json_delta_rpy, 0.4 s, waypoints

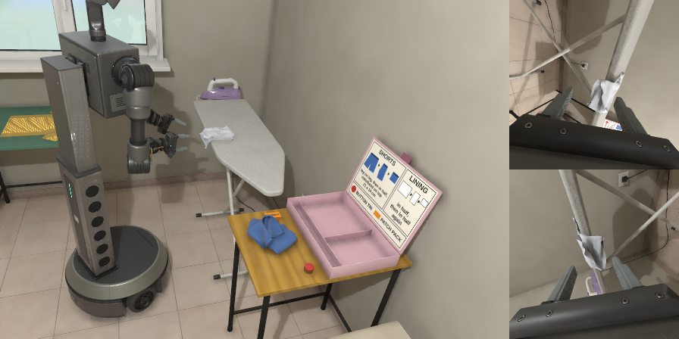R 424 -91 77, 98 -13 -17, -16 8 -98, 66. L 483 41 80, 74 -51 -43, 38 -20 90, 76. Base. Camera -648 -1543 1049, 64 56 -53, 70 -71 9

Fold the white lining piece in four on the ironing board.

{"right": {"position": {"x": -0.1, "y": 0.1, "z": 0.0}}, "left": {"position": {"x": 7.5, "y": -3.4, "z": -3.5}, "rotation": {"roll": -7.1, "pitch": -13.2, "yaw": 0.9}}, "base": {"forward": -0.1, "left": 0.0, "turn_left": 0.0}}
